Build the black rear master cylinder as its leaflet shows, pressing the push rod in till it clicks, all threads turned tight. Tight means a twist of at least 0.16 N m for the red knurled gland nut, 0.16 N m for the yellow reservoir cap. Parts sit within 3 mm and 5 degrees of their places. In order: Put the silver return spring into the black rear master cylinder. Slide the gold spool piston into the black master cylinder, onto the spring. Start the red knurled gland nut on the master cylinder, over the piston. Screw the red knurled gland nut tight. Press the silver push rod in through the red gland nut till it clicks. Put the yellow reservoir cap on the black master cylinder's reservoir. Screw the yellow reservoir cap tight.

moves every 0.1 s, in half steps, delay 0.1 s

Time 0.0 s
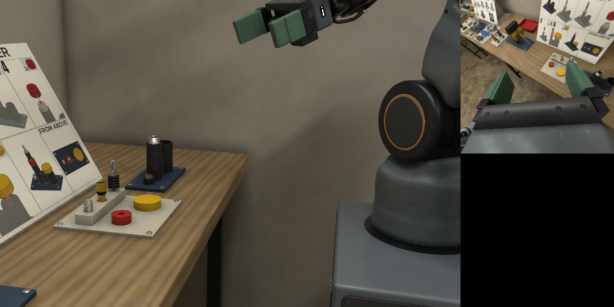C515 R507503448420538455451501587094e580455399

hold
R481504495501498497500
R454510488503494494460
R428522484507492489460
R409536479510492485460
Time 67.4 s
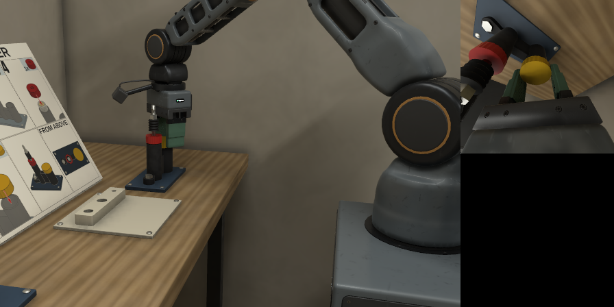C515 R468561506500600500449500586045e527474458

hold
hold
hold
R498498501500492500500
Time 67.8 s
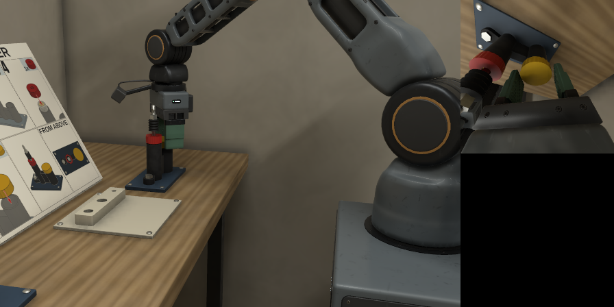C515 R468561506500600500458500591055e527474458

R498498504500458500500
R495500507500422500500
R493500508500404500500
R491500508500400500500
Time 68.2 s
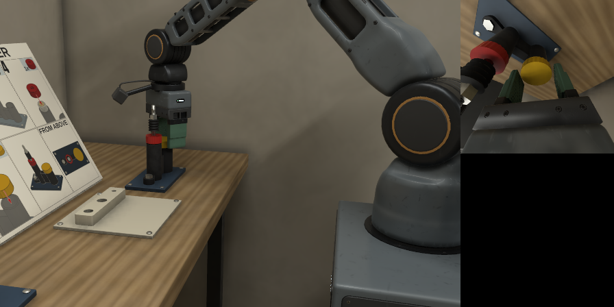C515 R467561506500600500433500574055e526475459

R491500505500398500500
R490500503500400500500
R488500500500400500500
R489500497500400500500
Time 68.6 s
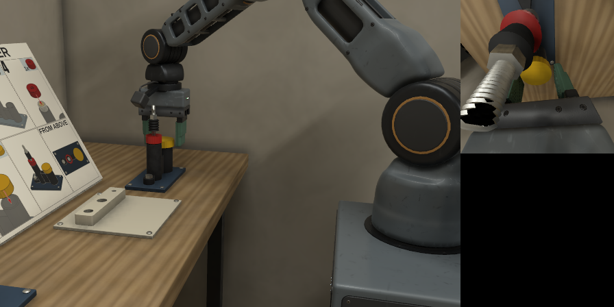C515 R465561508500600500400500508055e525477460

R489500497500400500500
R491500496500406500460
R495500496500440500460
R499500498500478500460
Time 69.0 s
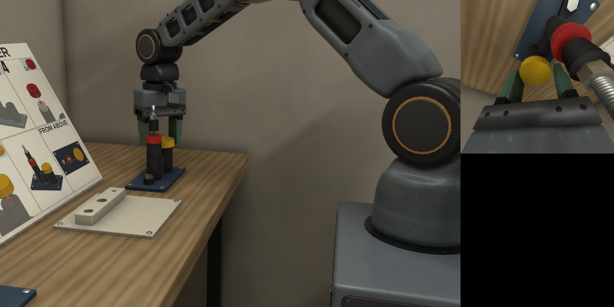C515 R463561507500600500420500439055e524478460

hold
R500500500500500500460
R500500500500500500490
R500500500500508500490
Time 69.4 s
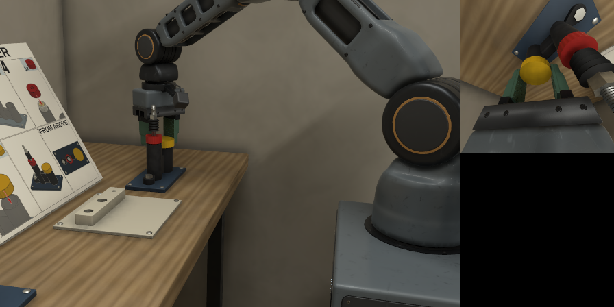C515 R463561507500600500427501432046e524478459

R504500502500542500490
R507500505500580500500
R509500504500598500500
R511500503500600500500
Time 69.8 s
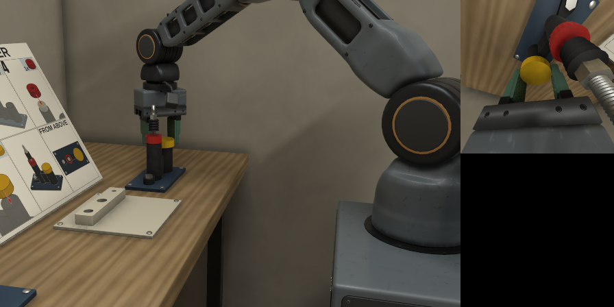C515 R463561507500600500410500457046e524477460

R512500500500600500500
R511500498500600500500
R510500497500600500500
R510500494500600500500
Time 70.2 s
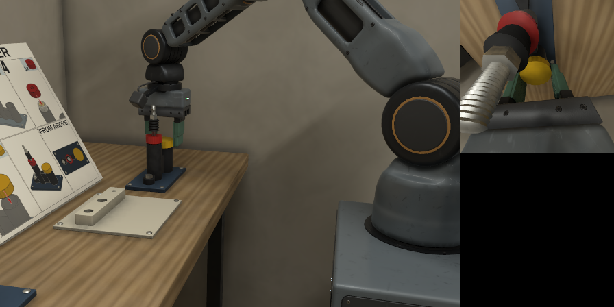C515 R466561508500600500405500530046e525476459

R507500492500602500500
R507500492500594500510
R503500494500558500500
R501500497500522500500
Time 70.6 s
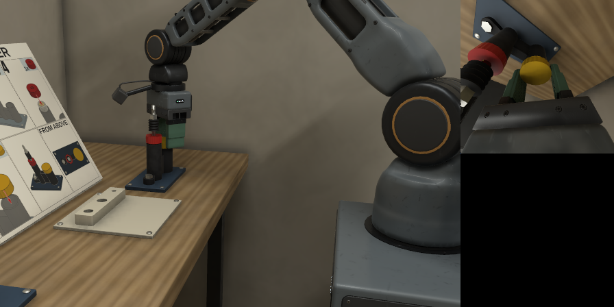C515 R468561506500600500449500586046e526475458

hold
hold
hold
hold
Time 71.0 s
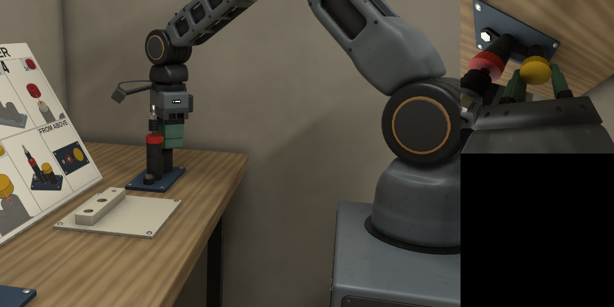C515 R468561506500600500458500591046e527474458

hold
hold
hold
R500500500500492500500
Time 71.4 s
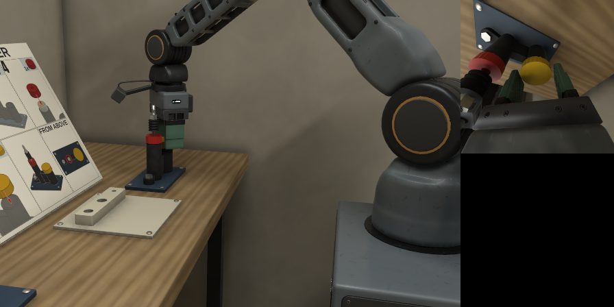C515 R468561506500600500458500591056e527474458

R498500504500458500500
R495500507500422500500
R493500508500404500500
R491500508500400500500
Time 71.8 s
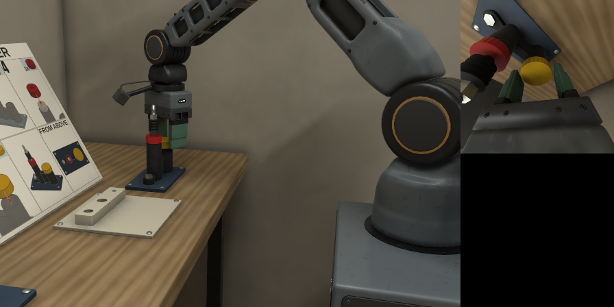C515 R467561507500600500426500567056e526475459

R490500506500398500500
R489500502500398500500
R490500499500400500500
R490500499500400500500
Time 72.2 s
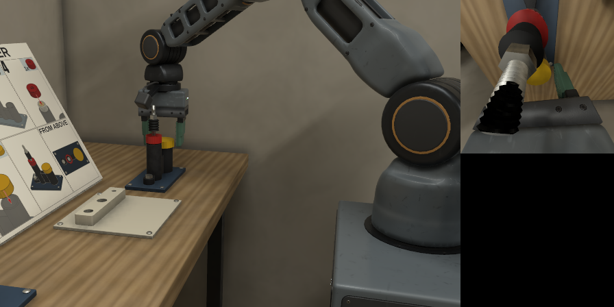C515 R465561508500600500400500498056e525477460

R489500497500400500500
R491500496500406500500
R495500496500442500500
R499500498500478500500
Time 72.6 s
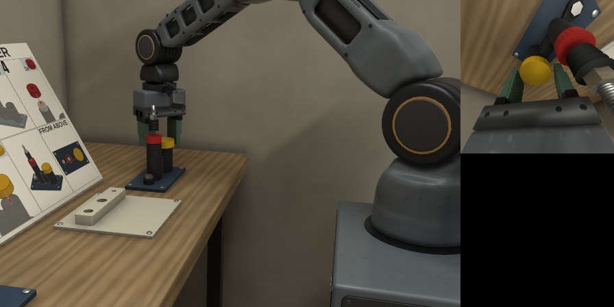C515 R463561507500600500424500435056e524478460

hold
hold
R500500500500502500460
R500500500500502500460
R500500500500500500460
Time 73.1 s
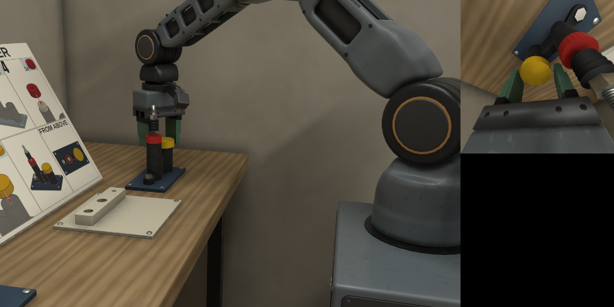C515 R463561507500600500427500432056e524478459

hold
R500500500500500500460
R500500500500500500490
R500500500500508500490
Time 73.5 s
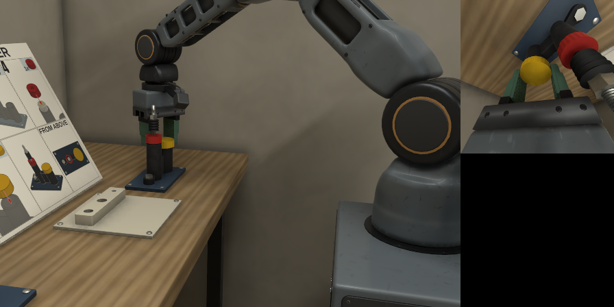C515 R463561507500600500427500432045e524478459

R504500502500542500490
R507500505500578500500
R509500504500596500500
R511500503500600500500
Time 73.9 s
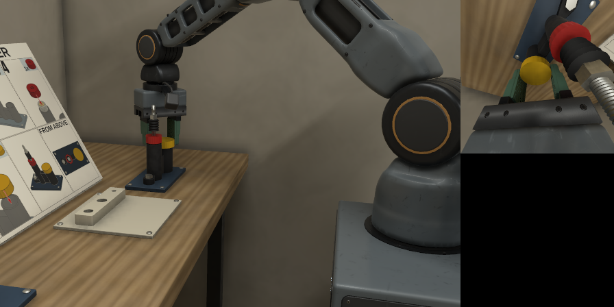C515 R463561507500600500410500457045e524477460

R512500500500602500500
R511500498500602500500
R510500497500600500500
R510500494500600500500
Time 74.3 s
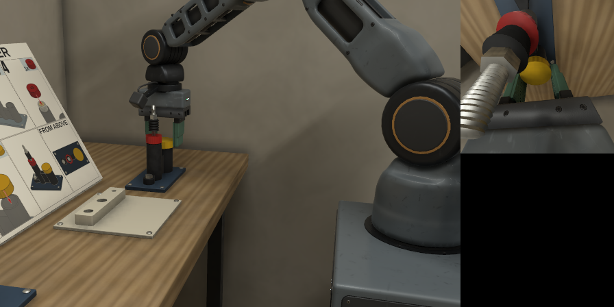C515 R466561507500600500405500530045e525476459

R508500493500600500500
R507500492499594498511
R503500494499560498500
hold
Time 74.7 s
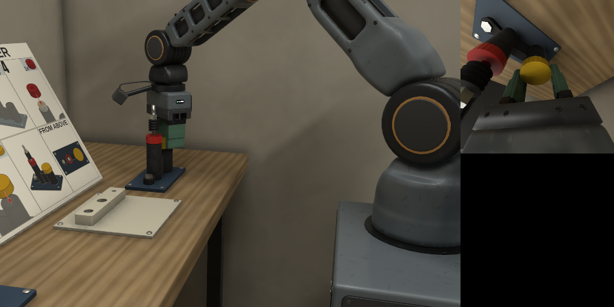C515 R468561506500600500449500586045e526475459

hold
R500500500500492500500
R498500504500458500500
R495500507500420500500
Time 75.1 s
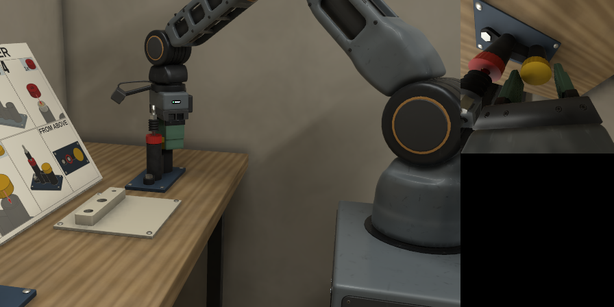C515 R468561506500600500456500590056e526475458

R493500508500402500500
R491500508500400500500
R491500505500400500500
R489500502498400501500
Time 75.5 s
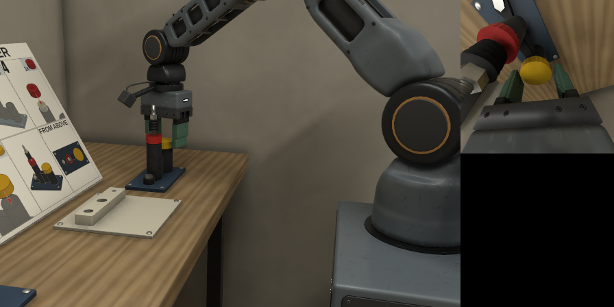C515 R466561507500600500410500544056e525476459

R488500500498400501500
R490500499500400500500
R489500497501400502500
R491500496501406502460
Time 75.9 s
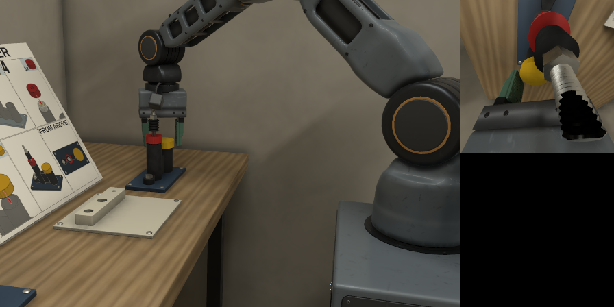C515 R464561507500600500404500471056e524477460

R494500497500440500460
R499500498500478500460
hold
R500500500500500500460
